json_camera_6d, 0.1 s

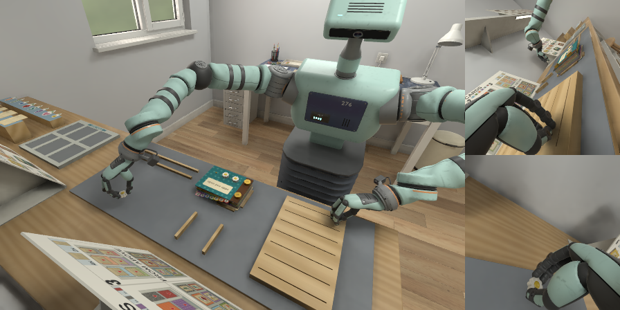R -308 104 629, -2 81 58, -90 24 -37, 14, tips 13 25 104, 20 51 105, 6 53 105. L 275 171 603, -42 76 49, 90 30 32, 0, tips 12 -36 100, 20 -40 103, 3 -36 103. Base. Camera 1345, 2 -81 -58
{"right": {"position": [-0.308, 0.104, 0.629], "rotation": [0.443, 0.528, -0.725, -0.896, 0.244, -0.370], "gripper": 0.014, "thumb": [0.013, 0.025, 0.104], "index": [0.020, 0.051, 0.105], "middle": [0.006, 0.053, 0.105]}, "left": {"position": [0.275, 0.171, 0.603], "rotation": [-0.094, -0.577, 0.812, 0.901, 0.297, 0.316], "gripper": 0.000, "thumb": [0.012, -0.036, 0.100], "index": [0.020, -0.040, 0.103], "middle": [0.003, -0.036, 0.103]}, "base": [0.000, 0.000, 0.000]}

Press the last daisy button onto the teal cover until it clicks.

{"right": {"position": [-0.272, 0.088, 0.637], "rotation": [0.474, 0.519, -0.712, -0.880, 0.263, -0.394], "gripper": 0.000, "thumb": [0.014, 0.035, 0.102], "index": [0.019, 0.046, 0.103], "middle": [0.005, 0.048, 0.103]}, "left": {"position": [0.274, 0.175, 0.605], "rotation": [-0.092, -0.579, 0.810, 0.902, 0.296, 0.314], "gripper": 0.000, "thumb": [0.009, -0.033, 0.100], "index": [0.020, -0.038, 0.102], "middle": [0.001, -0.041, 0.107]}, "base": [0.000, 0.000, 0.000]}
